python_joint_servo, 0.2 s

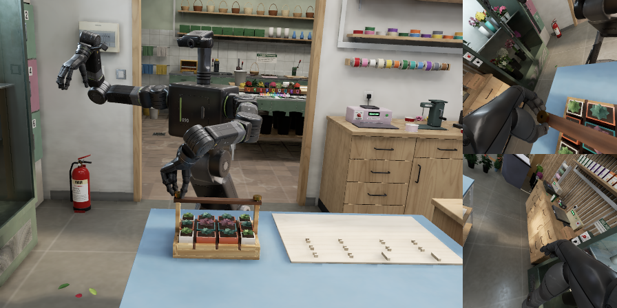R joints 72 80 -15 109 -91 112 -157, 327 -440 445, 0 0 -100, 100 0 0, 96, tips 15 -12 123, 21 106 124, 4 106 125, -13 107 122, -28 104 102. L joints 86 31 -80 37 118 -96 -95, 567 262 181, -1 1 -100, 23 97 0, 21, tips 14 -28 124, 24 -64 125, 6 -63 125, -10 -43 56, -22 -42 51. Torso joints 362. Base. Camera 1631 989 657, -86 -44 -26, -46 88 5
right.servo_j([1.255, 1.400, -0.256, 1.909, -1.593, 1.949, -2.734])
right.gripper.move(0.096)
right.move_thumb(0.015, -0.012, 0.123)
right.move_index(0.021, 0.106, 0.124)
right.move_middle(0.004, 0.106, 0.125)
right.move_ring(-0.013, 0.107, 0.122)
right.move_little(-0.028, 0.104, 0.102)
left.servo_j([1.495, 0.538, -1.396, 0.653, 2.063, -1.671, -1.655])
left.gripper.move(0.021)
left.move_thumb(0.014, -0.028, 0.124)
left.move_index(0.024, -0.064, 0.125)
left.move_middle(0.006, -0.063, 0.125)
left.move_ring(-0.010, -0.043, 0.056)
left.move_little(-0.022, -0.042, 0.051)
torso.move(0.362)
base.move(0.000, 0.000, 0.000)

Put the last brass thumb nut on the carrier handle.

right.servo_j([1.259, 1.398, -0.255, 1.909, -1.593, 1.954, -2.733])
left.servo_j([1.472, 0.730, -1.405, 0.995, 2.052, -1.369, -1.215])
left.gripper.move(0.023)
left.move_thumb(0.014, -0.027, 0.124)
left.move_index(0.024, -0.067, 0.125)
left.move_middle(0.006, -0.065, 0.125)
